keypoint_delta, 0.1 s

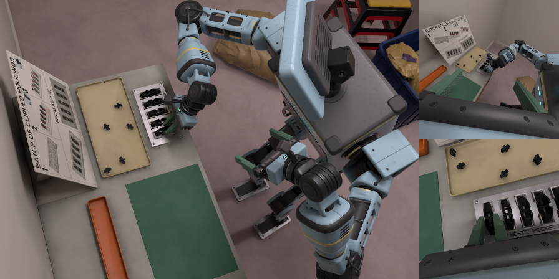R 45 1462 756, -48 86 -18, -35 0 94, 19. L 259 1056 507, -54 54 64, 76 -2 66, 110. Base. Camera 1515, 12 89 44, 99 -13 0

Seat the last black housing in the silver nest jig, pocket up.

R500501500496499509503499490 L500500500 B500500500
